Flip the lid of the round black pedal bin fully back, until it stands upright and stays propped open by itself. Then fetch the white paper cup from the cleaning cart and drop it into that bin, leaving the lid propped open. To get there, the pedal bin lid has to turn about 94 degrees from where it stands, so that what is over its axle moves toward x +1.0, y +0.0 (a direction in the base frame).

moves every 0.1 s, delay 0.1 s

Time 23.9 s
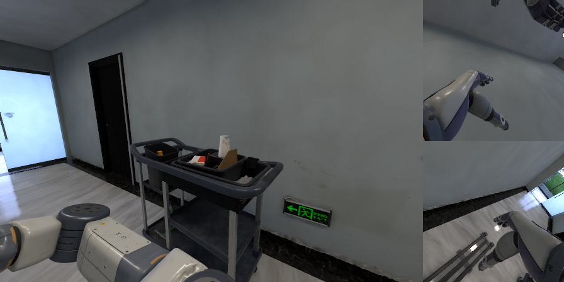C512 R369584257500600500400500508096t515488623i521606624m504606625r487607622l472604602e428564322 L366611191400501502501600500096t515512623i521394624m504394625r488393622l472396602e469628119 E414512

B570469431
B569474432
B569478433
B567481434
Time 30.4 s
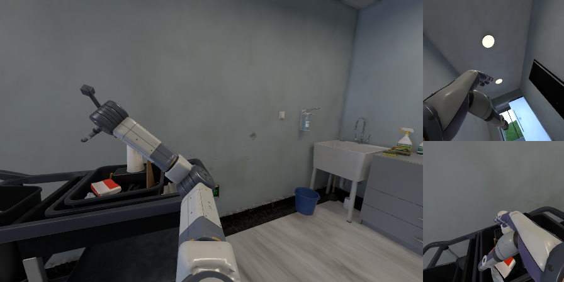C512 R396522400418550527525489596096t515488623i521606624m504606625r487607622l472604602e489558367 L366611191400501502501600500096t515512623i521394624m504394625r487393622l472396602e463628123 E414512

R525511552495514509500
R522514551496511507500
R520517552497508505500
R516520553
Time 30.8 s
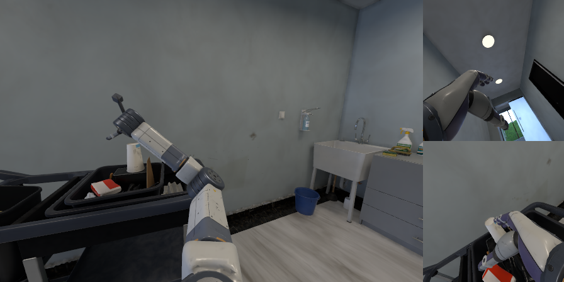C512 R406527421418543538541499591096t515488623i521606624m504606625r487607622l472604602e497560367 L366611191400501502501600500096t515512623i521394624m504394625r487393622l472396602e463628123 E414512

R513522554
R510524554
R506524551
R500521541
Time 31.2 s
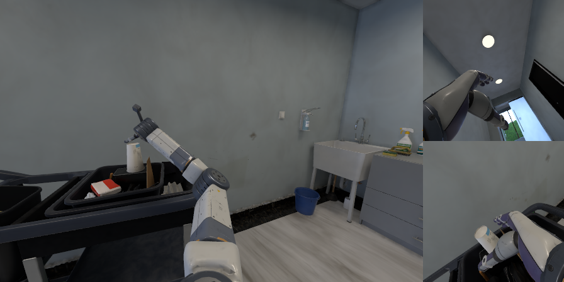C512 R411535443418542539543500590096t515488623i521606624m504606625r487607622l472604602e501560367 L365610191400501502501600500096t515512623i521394624m504394625r488393622l472396602e463628123 E414512

R494517529
R494510514
R497504505
hold
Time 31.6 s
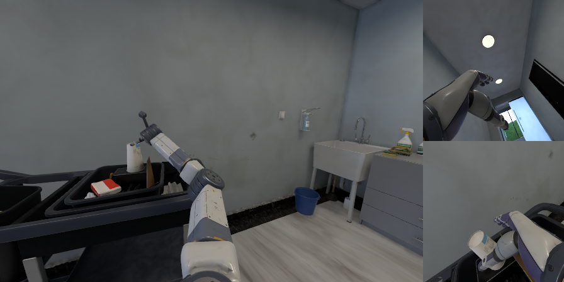C512 R410541453418542539543500590096t515488623i521606624m504606625r487607622l472604602e497561367 L366611191400501502501600500096t515512623i521394624m504394625r487393622l472396602e463628123 E414512

hold
hold
hold
hold
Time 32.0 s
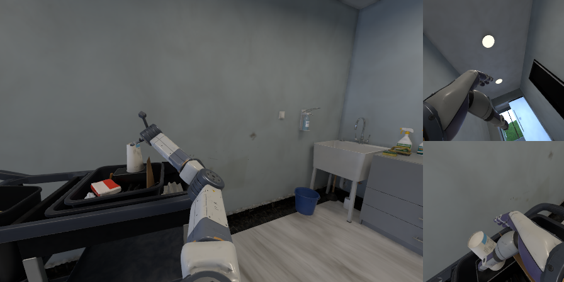C512 R410541453418542539543500590096t515488623i521606624m504606625r487607622l472604602e497561367 L366611191400501502501600500096t515512623i521394624m504394625r487393622l472396602e463628123 E414512

R499500499
hold
R499500500
hold
hold
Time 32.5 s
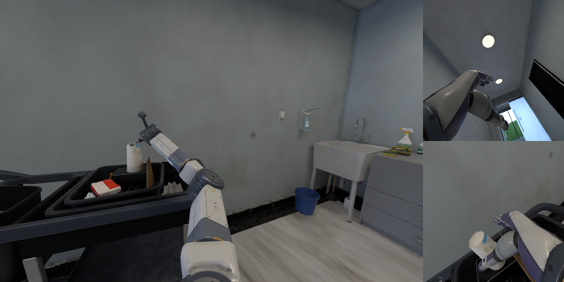C512 R409541453418543539543500590096t515488623i521606624m504606625r487607622l472604602e497561367 L366611191400501502501600500096t515512623i521394624m504394625r487393622l472396602e463628123 E414512

hold
R493504505t500503501i500498501m500499500r500498500l500499501
R485510511t500508502i500496501m500498500r500496500l500497502
R476515515t500502500i500499500m500499500l500498501
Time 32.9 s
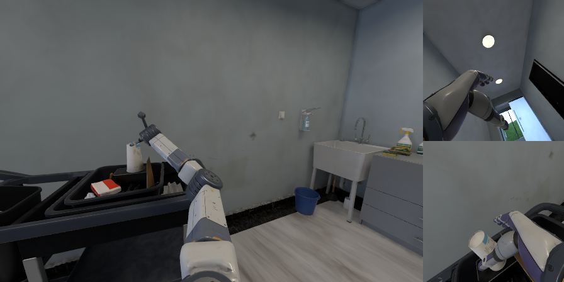C512 R408542454418542539543500590096t515490624i521604625m504606625r488605622l472604603e495561367 L365610191400501502501600500096t515512623i521394624m504394625r487393622l472396602e462628123 E414512

R473516517t500506501i500496501m500496500r500497500l500497501
R471516516t500501500i500498500m500499500r500498500
R472515515t500507501i500495501m500498500r500497500l500499500
R477512512t500501500i500499500r500497500
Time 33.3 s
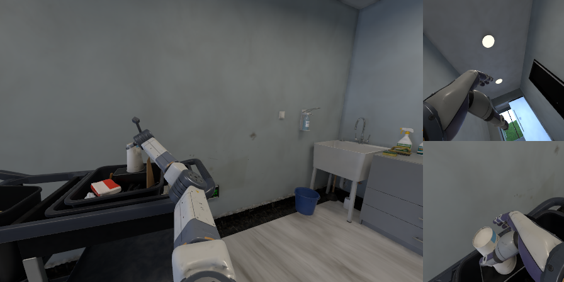C512 R397549461418543539543500590091t515495625i521600625m504603625r488601622l473597606e482561366 L366611191400501502501600500096t515512623i521394624m504394625r487393622l472396602e463628123 E414512

R484508508t500505501i500498501m500498500
R493504504t500497500i500500499m500496500
Rt500502500i500499500m500499500
Rt500506500i500497500m500499500
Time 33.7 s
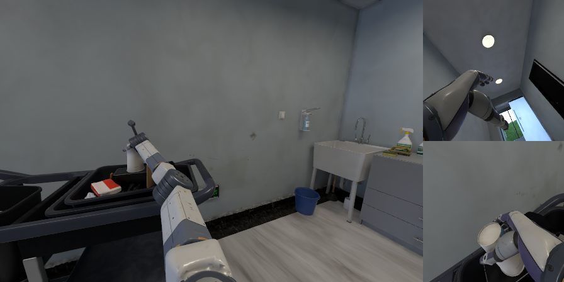C512 R392552464418543539543500590087t515497625i521598626m504600625r488599622l473595607e471559362 L366611191400501502501600500096t515512623i521394624m504394625r487393622l472396602e463628123 E414512

Rt500501499i500496500m500495500r500495500l499494502
R499500500t500508499i500489500m500488500r500488500l499489502
Rt500508499i500490499m500488500r500488500l499494501
Rt500509500i500490500m500488500r500490500l500497500
